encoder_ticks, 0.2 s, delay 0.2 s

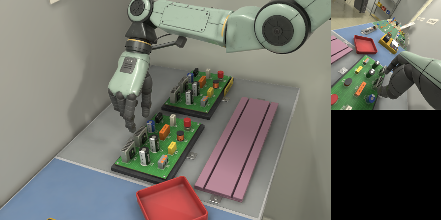R joints 6 35 57 37 -97 -97, 656 58 93, 0 0 -100, -5 100 0, 31, tips 20 21 149, 20 88 150, 8 54 76, -14 51 68. Torso joints 730. Base. Camera 217 639 603, 43 -71 -56, -87 -48 -7
2117,2443,2694,2467,948,950,31,20,21,149,20,88,150,8,54,76,-14,51,68,730,0,0,2048

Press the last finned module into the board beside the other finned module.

2167,2477,2690,2466,893,928,28,19,23,149,20,89,150,8,52,88,-14,49,78,729,0,0,2048
